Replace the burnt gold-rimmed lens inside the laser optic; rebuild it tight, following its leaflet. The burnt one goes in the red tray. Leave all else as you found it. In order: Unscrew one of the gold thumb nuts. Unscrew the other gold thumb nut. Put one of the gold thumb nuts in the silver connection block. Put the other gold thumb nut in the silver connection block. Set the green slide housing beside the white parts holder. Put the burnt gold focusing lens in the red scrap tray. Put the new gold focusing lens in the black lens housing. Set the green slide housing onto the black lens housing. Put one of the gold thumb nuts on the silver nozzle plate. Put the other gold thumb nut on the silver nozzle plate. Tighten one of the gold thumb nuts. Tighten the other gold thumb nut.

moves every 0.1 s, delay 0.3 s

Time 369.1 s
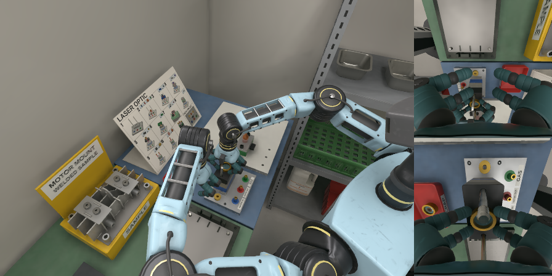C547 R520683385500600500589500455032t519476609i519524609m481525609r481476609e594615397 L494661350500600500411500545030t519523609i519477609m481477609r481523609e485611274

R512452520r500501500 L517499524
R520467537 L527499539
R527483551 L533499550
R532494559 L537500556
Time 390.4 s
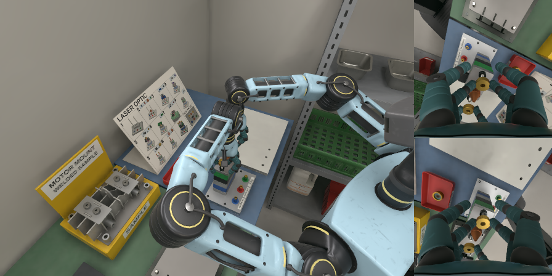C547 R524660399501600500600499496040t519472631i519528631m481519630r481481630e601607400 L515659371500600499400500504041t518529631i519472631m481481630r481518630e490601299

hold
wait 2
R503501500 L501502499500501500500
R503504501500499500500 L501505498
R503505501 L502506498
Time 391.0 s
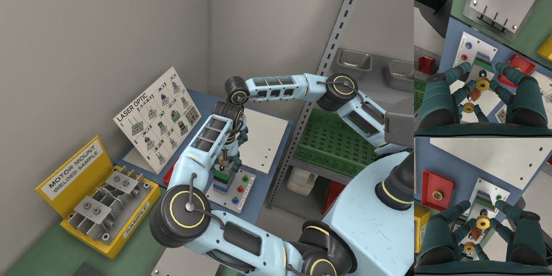C547 R524660399500600500600500496040t519472631i519528631m481519630r481481630e601607400 L515659371500600500400500503041t518529631i519472631m481481630r481518630e490601299

R502506501 L502506499
R502505500 L502505499
R502505500 L501505499
R502504500 L501504499
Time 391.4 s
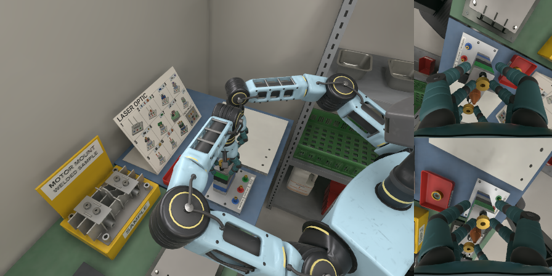C547 R525661400501600500600499497040t519472631i519528631m481519630r481481630e601608401 L515661370500600500400500504041t518529631i519472631m481481630r481518630e490602298

R502503500500502501500 L501503500500502500500
R504502499500511501500 L500502500500511500500
R506501500500522500500 L498501501500522500500
R508500499500536500500 L496500501500536500500e498504501
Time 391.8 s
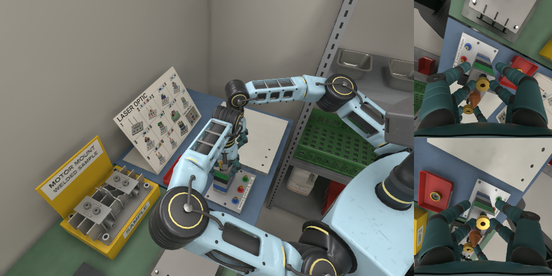C547 R525663400501600500600499497040t519472631i519528631m481519630r481481630e601609401 L515663370500600500400500504041t518529631i519472631m481481630r481519630e489603298

R509500498500547500500 L494500502500546500500e498505502
R510500496501554500500 L494500504500554500500e498506503
R510500495500554500500 L494500505500554500500
R508500496500539500500 L497500504500539500500
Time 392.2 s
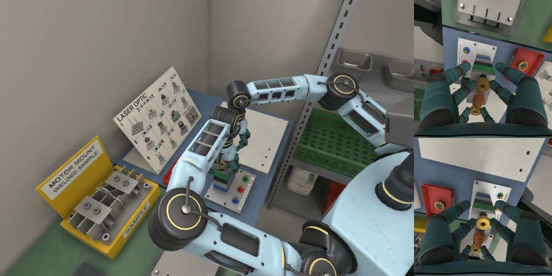C547 R526663399500600500595500469040t519472631i519528631m481519630r481481630e603608402 L513663371500600500405500532041t518529631i519472631m481481630r481519630e489604298

R505500498500521500500
hold
hold
hold
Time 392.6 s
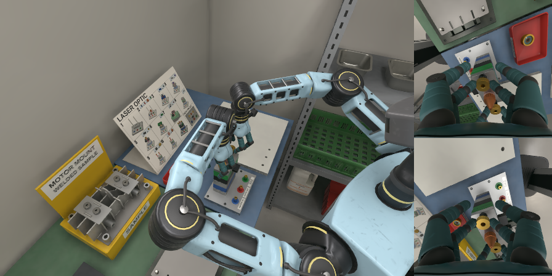C547 R528663398500600500565501424040t519472631i519528631m481519630r481481630e605605403 L511663372501600500436501577041t518529631i519472631m481481630r481519630e488606299

hold
Rm500489496r500511496 L502500500500501500500m500511496r500488496
Rm500501500r500501500 Lm500501500r500501500
Rt500503500i500497500m500499500r500501500 Lt500497500i500502500m500501500r500499500
R502500501500498500500m500499500r500501500 L502500500500498501500m500501500r500499500
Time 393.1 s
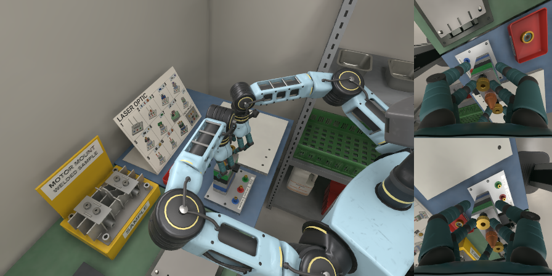C547 R529663397500600500562500421040t519472631i519528631m481519630r481481630e605604403 L511663372501600500438500579041t518529631i519472631m481481630r481519630e488606299

R501500503500489500500t500502500 L504500500500489501500t500498500i500502500
R500501505500479500500 L506500501500479500500
R501501509500472500500m500497499 L509501504500472500500
R503501513500471500500r500502499 L510501507500471500500r500497499
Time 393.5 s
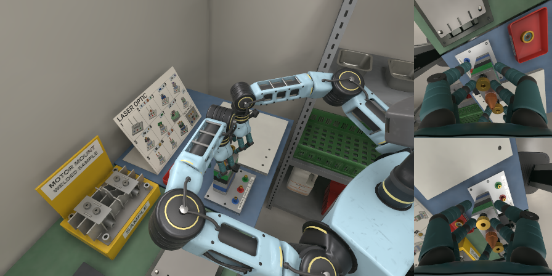C547 R529663398500600500563500422036t519474631i519526631m481521631r481480630e605605403 L511663372500600500438500578037t518526631i519473631m481480630r481521631e488606299

R504500514500477500500m500496499 L509501508500476500500m500503499
R504500512500483500500r500501500 L508500507500483500500r500499500
Rm500506501r500494501 Lm500496500r500506500
Rr500493501 L504499501500496500500m500494501r500507501
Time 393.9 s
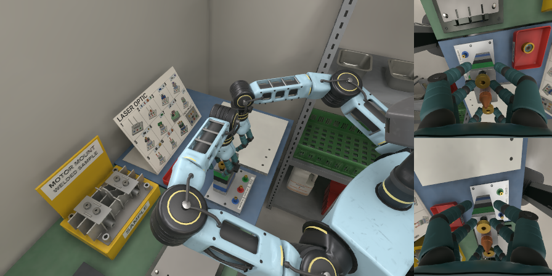C547 R529664401500600500583500445035t519474631i519525631m481519630r481481630e605606404 L514664374500600500417500556036t518526631i519474631m481480630r481519630e489605301

Ri500501500m500507501 Lm500493501
hold
R502500500m500503500 Lm500497501r500502500
Rr500498500
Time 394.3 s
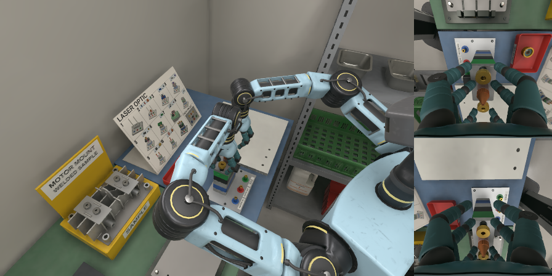C547 R529664404500600500589500455035t519474631i519525631m481523631r481477630e606607405 L515664375500600500411500546036t518526631i519474631m481478630r481523631e490605303

hold
Rt500510500i500490500m500492500r500506500 Lt500490500i500510500m500505500r500495500
Rt500504499i500494499m500493499r500506499 Lm500505500r500495500
Rt500517494i500474490m500473490r500527490 Lt500495500i500505500m500505500r500495500
Rt500504500i500496500m500496500r500503500 Lt500497500i500504500m500505500r500495500
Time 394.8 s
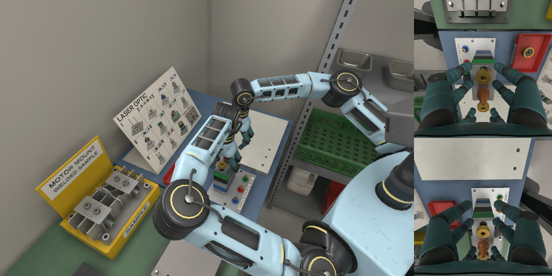C547 R529664404500600500589500454036t519474631i519526631m481526631r481474630e606607405 L515664375500600500411500546036t518526631i519474631m481474631r481526631e490605303

Ri500500502m500500502r500500502 Lm500505500r500495500
Rt500504500i500493499m500493499r500507499 Lt500499500i500502500m500501500r500499500
Rt500521490i500470483m500469482r500531483 Lt500492497i500512496m500511496r500489496
Rt500498501i500504502m500504502r500497502 Lt500499500i500501500m500502500r500498500
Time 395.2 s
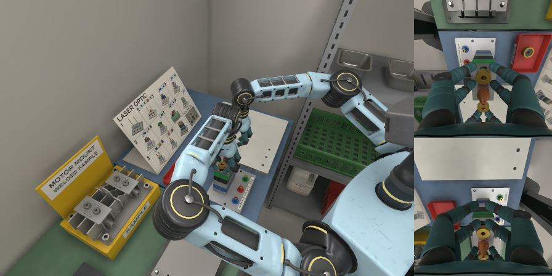C547 R529664404500600500589500454006t519487628i519509627m481509627r481491626e606607405 L515664375500600500411500546020t518518631i519482631m481480631r481520631e490605303

R497499499i500512505m500511504 L497500500t500501501
R490499498i500513505m500511504r500489504 L490500501
R483500492r500494502 L484500495
R479500482i500503501 L479500484t500501500
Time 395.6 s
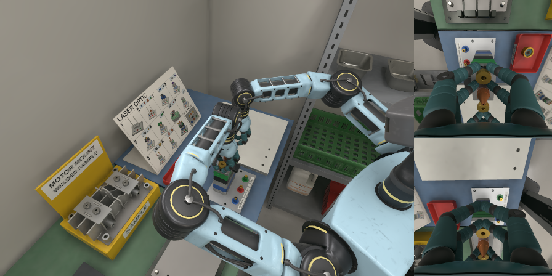C547 R529664404500600500589500454000t519492628i519504626m481506627r481494627e606607405 L515664375500600500411500546008t518512630i519489629m481487629r481513629e490605303

R483500473i500501500 L483500474
R491500464m500495499 L490501466i500499500m500509498e494501472
R502501468m500487497e506490501 L502501470m500514497
R517501484m500486496e519488512 L518501484m500513497
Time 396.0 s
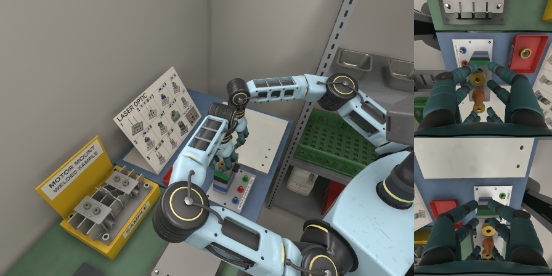C547 R526664403501600500589499454016t519484631i519516631m481521632r481484631e601609401 L512664375501600500411501546015t518516631i519485631m481476633r481516631e489606301

R529500504m500496499 L530499504m500504499
R530499520 L530498520m500499500
R520498528t500503499m500502501 L519498528
R509500537r500509498 L509499536
